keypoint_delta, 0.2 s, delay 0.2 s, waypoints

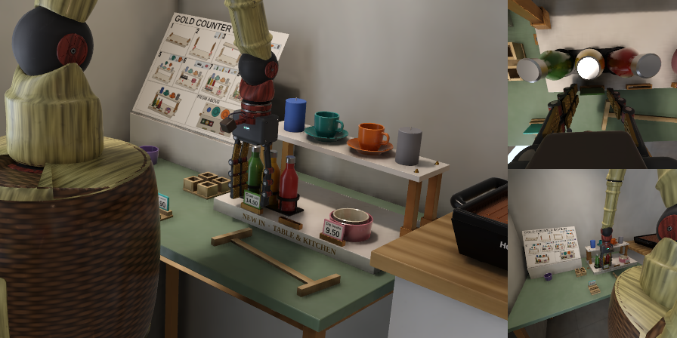R 27 593 1592, 0 100 0, 74 0 -67, 62. Base. Camera 635, 2 32 95, 100 -5 0

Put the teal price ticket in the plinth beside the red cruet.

R499479501500500499500500499 B500500501
